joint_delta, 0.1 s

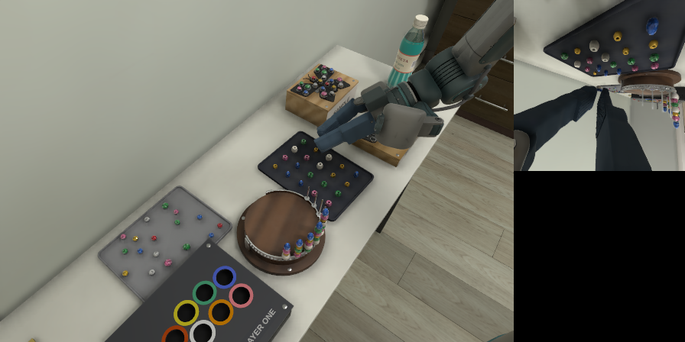R joints 59 54 107 77 62 -148, 474 -327 79, 73 47 -50, -46 88 15, 7. Torso joints 103. Base. Camera 410 145 565, 25 -58 -78, -92 -39 0

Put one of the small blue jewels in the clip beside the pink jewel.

R557498506499500498501 B500500500
